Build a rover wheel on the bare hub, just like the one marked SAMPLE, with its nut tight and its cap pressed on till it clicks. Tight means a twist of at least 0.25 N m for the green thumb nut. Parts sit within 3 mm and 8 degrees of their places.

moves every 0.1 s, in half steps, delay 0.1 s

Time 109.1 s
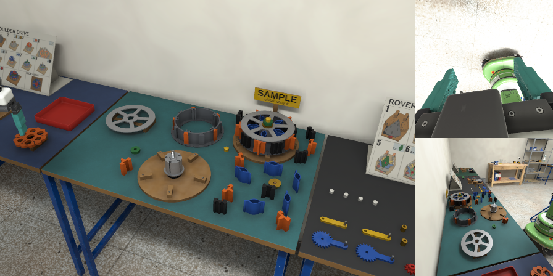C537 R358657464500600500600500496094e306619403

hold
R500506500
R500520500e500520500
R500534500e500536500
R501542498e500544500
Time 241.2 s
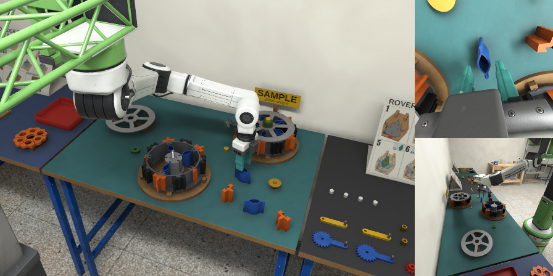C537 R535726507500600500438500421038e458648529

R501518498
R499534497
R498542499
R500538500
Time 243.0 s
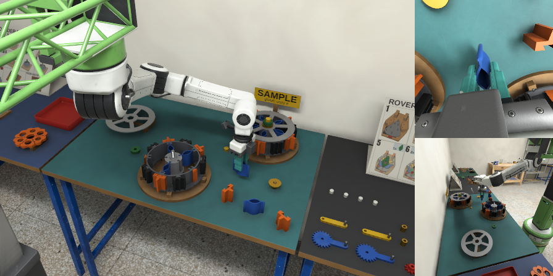C537 R530723507500600500438500421022e450645531

R391428495e396454520
R380448493499502502500e386464509
R376474492
R376492492
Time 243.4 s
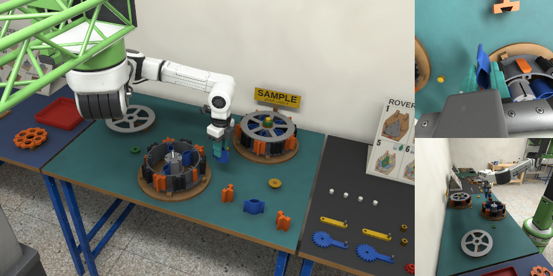C537 R507709506501600501437501422022e427637534

R389504494499502502500
R403510494
R431516495
R459520497
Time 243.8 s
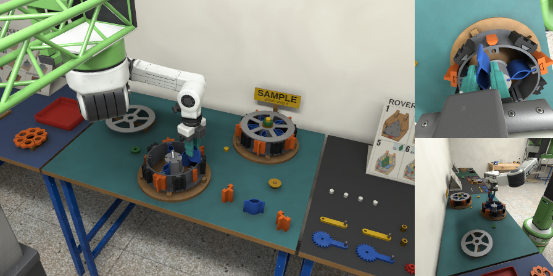C537 R485710505500600500436500423022e406636529

R482514498
hold
hold
hold
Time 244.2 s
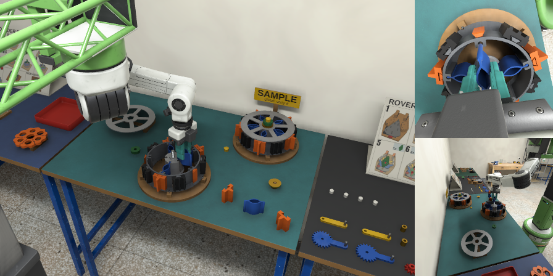C537 R481712504500600500436500423022e404636528

R500504500
R500510500
R500512500e504502501
R500510500
R500506500
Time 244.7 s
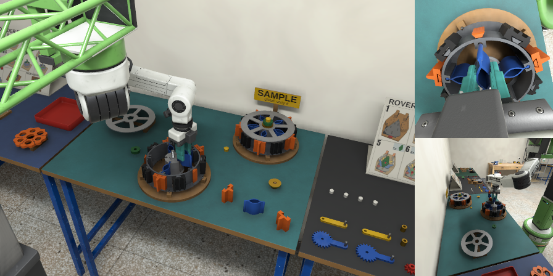C537 R481714504500600500436500423022e404637528

hold
hold
R498510499
R498520499
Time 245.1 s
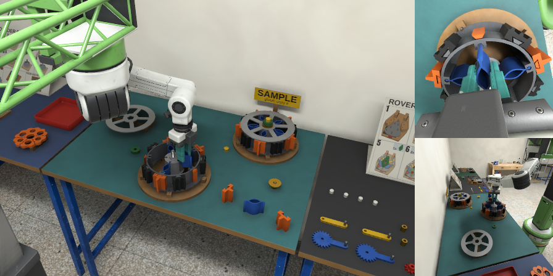C537 R481715504500600500436500423022e404637528

R500532500
R500538500
R500542500
R500538500
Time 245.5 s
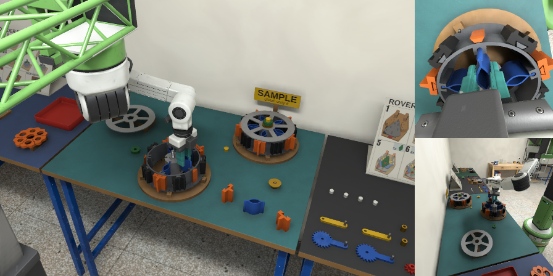C537 R481723504500600500436500423022e405642527

R500530500
R500520500
hold
hold
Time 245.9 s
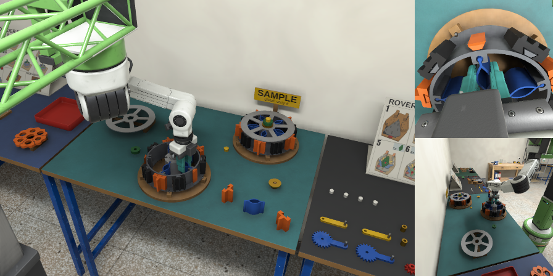C537 R481728504500600500436500423022e405645526

hold
R500500500499498502510
hold
R500500500500500500500
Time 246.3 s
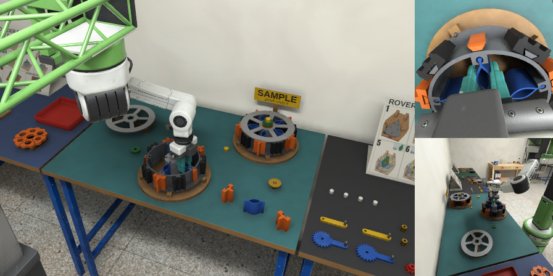C537 R481728504499600500437499422022e406645526

hold
hold
hold
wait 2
R500484500
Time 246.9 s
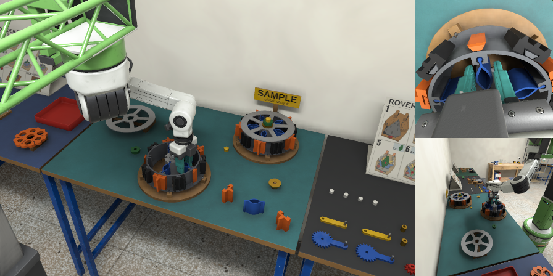C537 R481728504499600500437500423032e405645526

R500466500
R500454500
R504454498
R517470489
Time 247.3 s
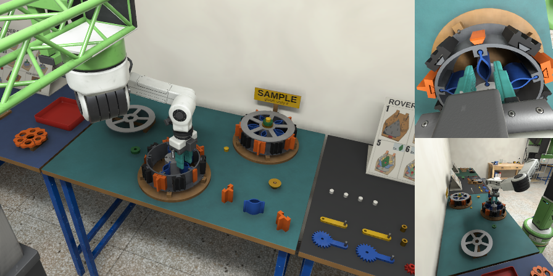C537 R481720504500600500437500423032e405641527

R536488478500502500527
R565498464e578518520
R590500451500504500500
R604502441500504500500
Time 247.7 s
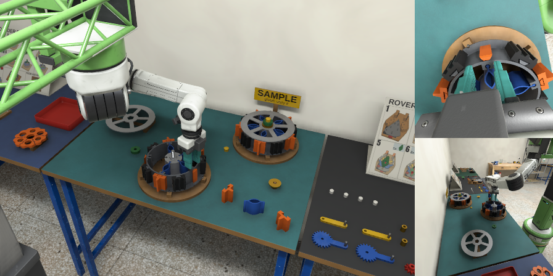C537 R494719497499600500435499424042e420644531

R610504439500504500500
R605518443
R592532448501504498500e609534484
R566534462e576526483
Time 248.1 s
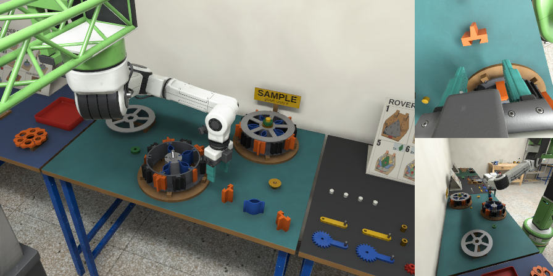C537 R515722485499600500433499425059e447652529

R540528476e545518487
R518516491
hold
hold
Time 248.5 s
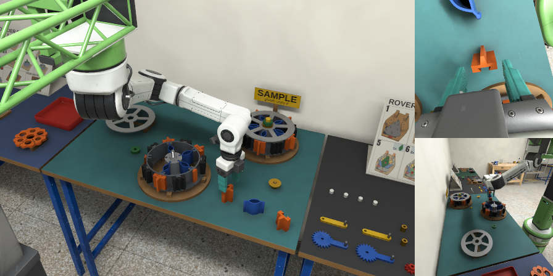C537 R521726482500600500433500426059e453654527

hold
R500508500
R500518500
R498534499
R498542499
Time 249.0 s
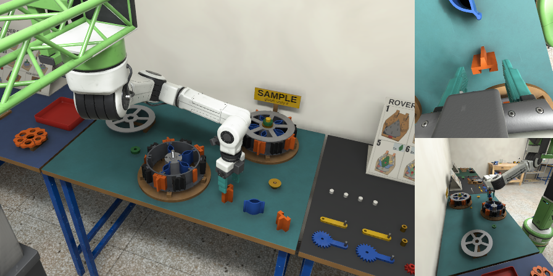C537 R521729482500600500433500426059e453656526

R500538500
R500526500500500500474
R500514500
hold
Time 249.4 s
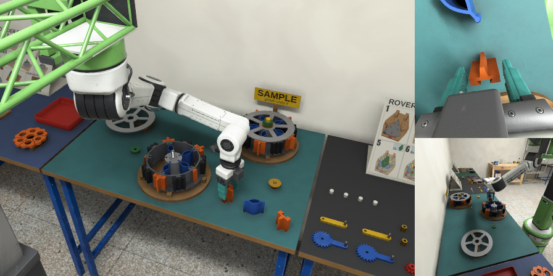C537 R521736482500600500433500426059e452659525

hold
hold
hold
hold
hold
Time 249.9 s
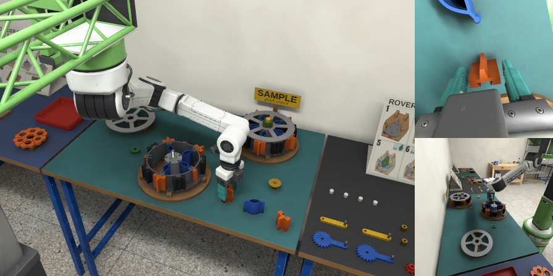C537 R521736482500600500433500426049e452659525

hold
hold
R498486499
R493466503
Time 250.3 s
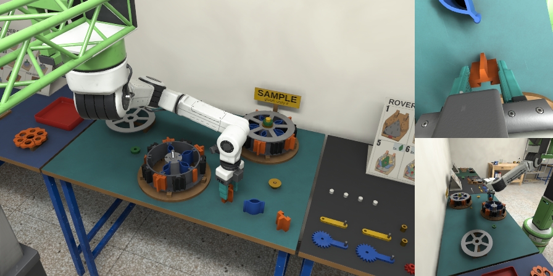C537 R521736482500600500433500426045e452659525

R478438512
R458418520
R429408532499496502500e426440532
R409410540
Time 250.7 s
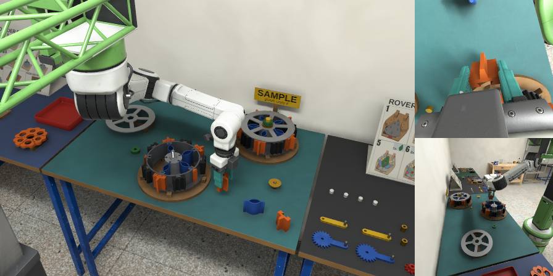C537 R512720486500600500434500425045e443650530

R405432542500496500500
R412460538500496500500
R435492529
R459510518499498502500
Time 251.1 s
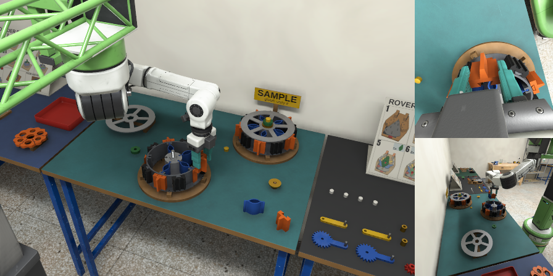C537 R494710494501600500436500423045e421642532

R482512509
hold
hold
hold
hold
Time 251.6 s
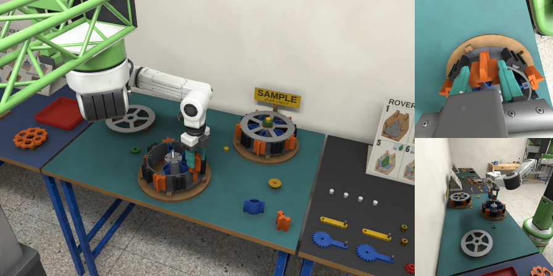C537 R492712495500600500436500423045e418642531

hold
R501500498
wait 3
R500504500
R500510500
R500512500
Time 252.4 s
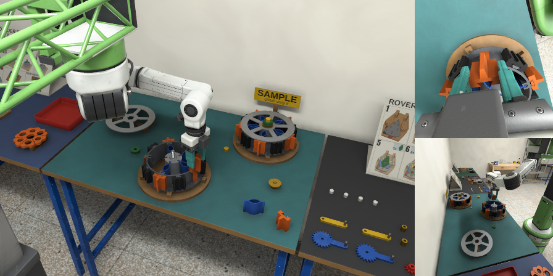C537 R492713495500600500436500423045e418643531

R500510500
hold
hold
hold
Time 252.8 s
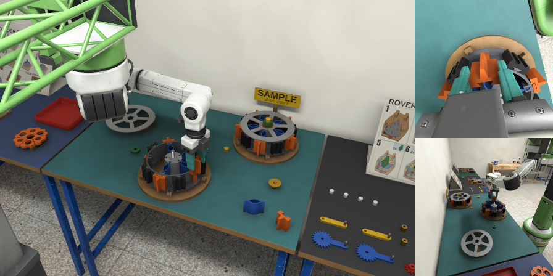C537 R492715495500600500436500423045e418643531

R498510499
R498520499
R500532500
R500540500
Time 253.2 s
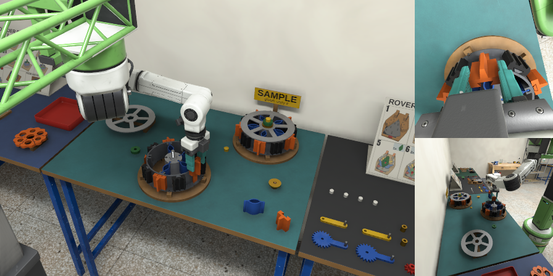C537 R492718495500600500436500423045e418646530

R500542500
R500538500e503514495
R501528498
R500518500
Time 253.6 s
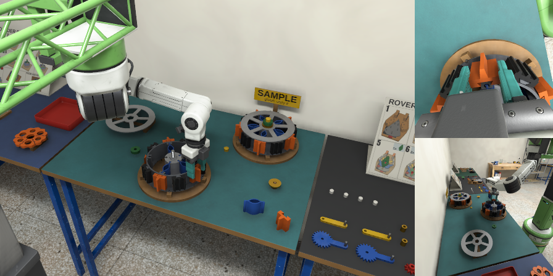C537 R492726495500600500436500423045e419649529

R500510500
hold
hold
hold
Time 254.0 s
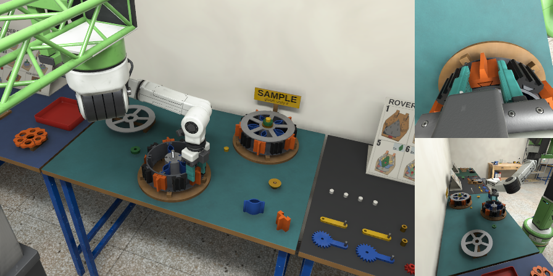C537 R492728495500600500436500423045e419650528

R500500500500500500510
R500500500500500500509
hold
hold
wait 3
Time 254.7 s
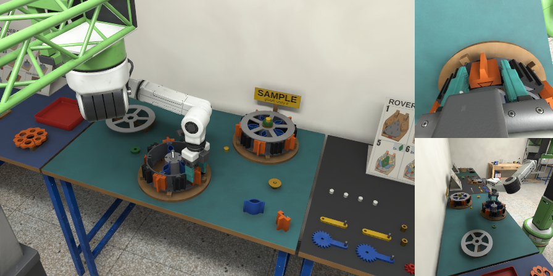C537 R492728495500600500436500423054e419650528

hold
R501484498
R501468498
R500456500
R501456498
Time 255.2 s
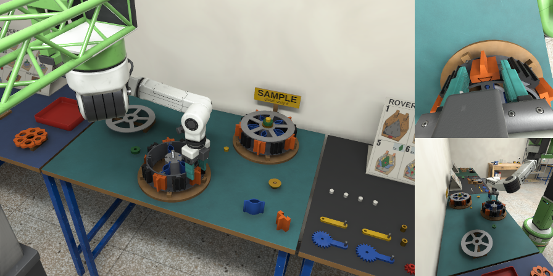C537 R492722495500600500436500423054e419647529

R516470491499494502500
R532488480499488502484
R560498468500480500500
R581500453500472500500
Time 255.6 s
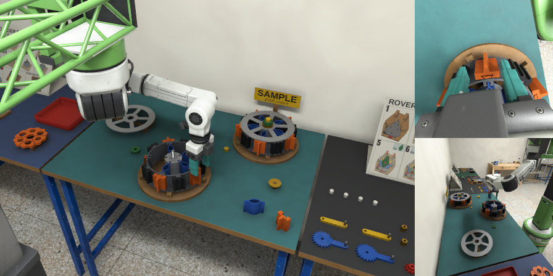C537 R499719491500600500443500418054e427649530

R600500444500464500500e619542487
R609500440501462498500e627540479
R613502438501462498500e628536470
R610506439500462500500e622534461
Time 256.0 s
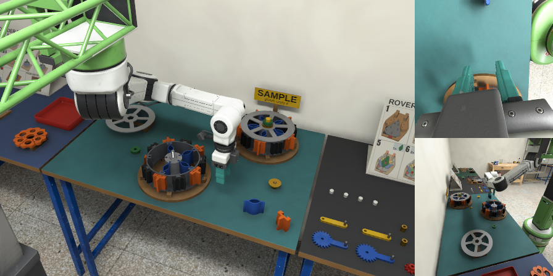C537 R521719479500600500467500406038e453658526

R600518444500464500500e605532454
R586532449501468498500e586530454
R562534464501478498500
R540526479501486498500
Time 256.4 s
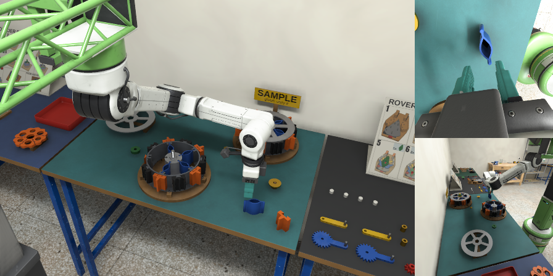C537 R539724468499600500489500401038e472664516

R519514493
R507506497
hold
hold
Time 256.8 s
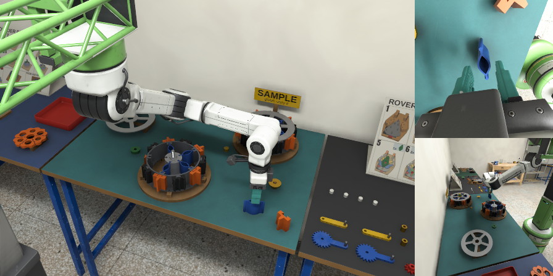C537 R542726467500600500492500400038e474665514

R499498502
hold
R499498502
R499498502
hold
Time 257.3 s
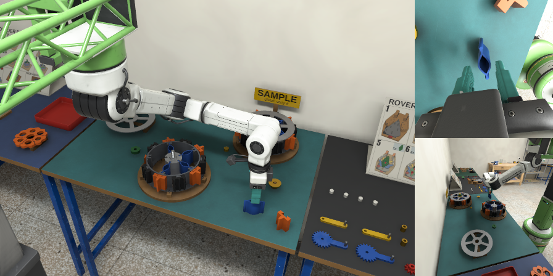C537 R542726467500600500491500400038e474665515

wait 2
R498508499
R498518499
R498534499
R500544500
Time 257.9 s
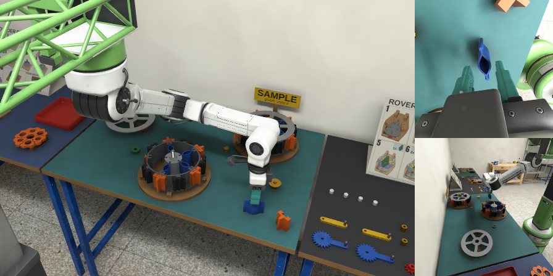C537 R541729467500600500491500400038e473666514

R499540497
R500526500500500500472
R500514500
hold
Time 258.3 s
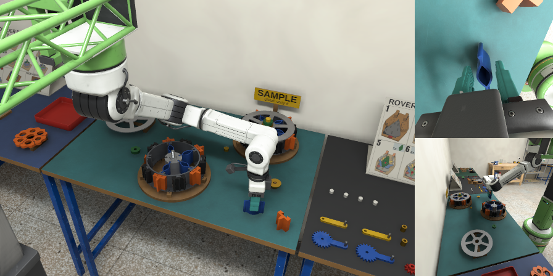C537 R541736467500600500491500400038e472669512

hold
hold
hold
hold
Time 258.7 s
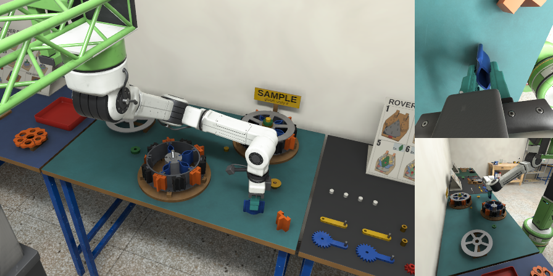C537 R541736467500600500491500400022e472669512

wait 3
R499500497
hold
hold
R501500498
hold
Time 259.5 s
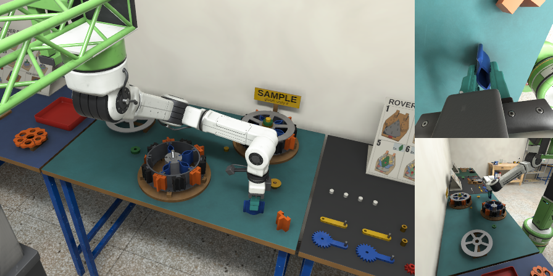C537 R541736467500600500491500400022e472669512

R500498500
R499486502
R493466503
R478438512e482472527
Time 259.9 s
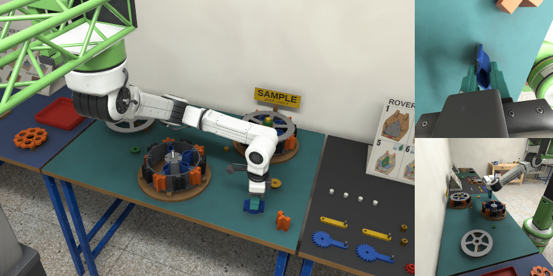C537 R541733467500600500491500400022e472668513

R456416523e464462541
R431404538500498500500e438460550
R410404549e414460554
R396404556e396458551
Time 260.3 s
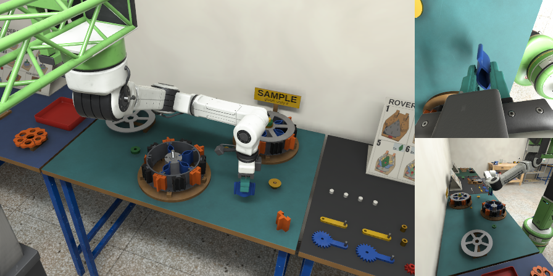C537 R528714475501600500492500400022e460660523

R389412559e387448547
R387436562e379430545
R387464562e369436528
R386484559e355458505
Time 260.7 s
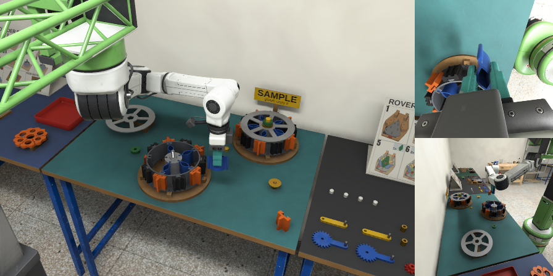C537 R505701488501600500492500400022e434648531

R386494559e349470486
R388498560e348470472
R388500560499498502500e353466458
R388500560
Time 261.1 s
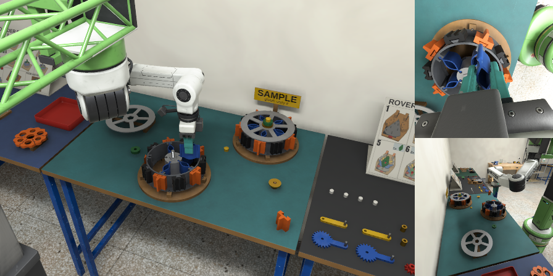C537 R484700499500600500492500400022e410643528

R392500558
R403500553
R418500544
R443508532
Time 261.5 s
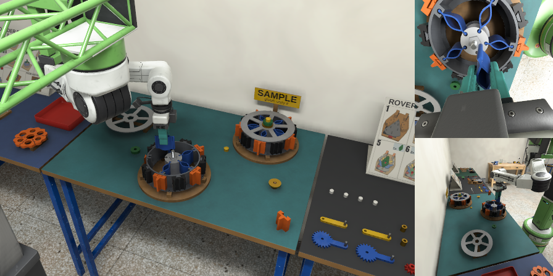C537 R460700512500600499493499400022e378635512

R466522518
R486540507
R496552502
R500546500
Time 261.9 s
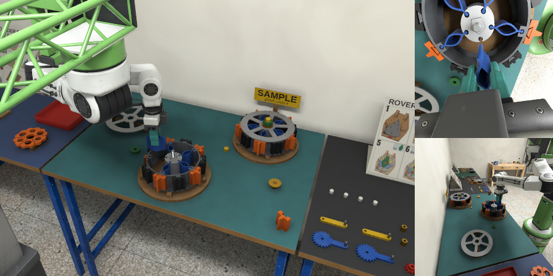C537 R456708514500600499493499400022e374638508

R501530498
R500514500
hold
hold
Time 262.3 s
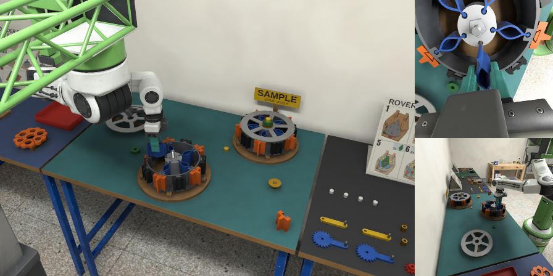C537 R456712514500600500493500400022e375640507

hold
R501504498
R503510499500502500500
R502512501
R500510500
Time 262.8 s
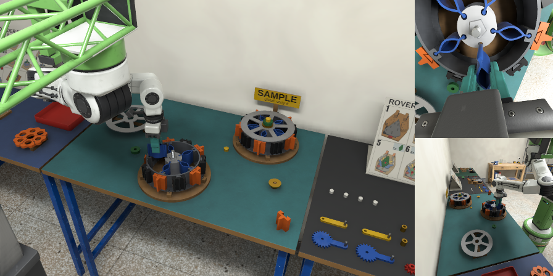C537 R456714514500600499492499400022e375641507

R498506499
hold
R500500500
hold
R500502500
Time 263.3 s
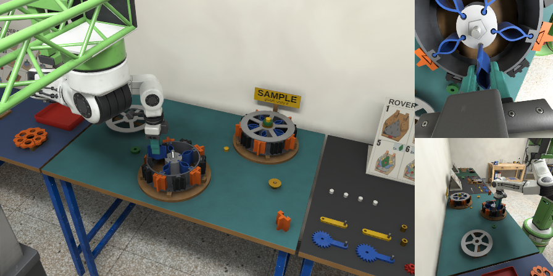C537 R456715514500600500492500400022e375642507

R500508500
R501518498
R501532498
R500540500
